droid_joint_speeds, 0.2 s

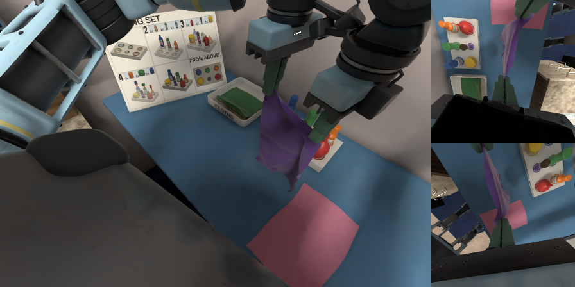R joints 131 9 -81 90 102 -100 14, 460 25 242, 0 0 -100, 93 -36 0, 2. L joints 132 32 -82 95 103 -102 -45, 509 142 257, -1 -3 -100, -93 36 0, 2. Torso joints 368. Base. Head 36 52. Camera 189 44 482, 50 36 -79, 59 -81 0

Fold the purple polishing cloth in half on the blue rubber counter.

[-0.06, -0.13, -0.05, -0.44, -0.16, -0.01, -0.52, 1.00, -0.02, -0.09, -0.06, -0.28, -0.17, -0.01, -0.04, 1.00, 0.000, 0.000, 0.000, 0.00, 0.00, 0.00]
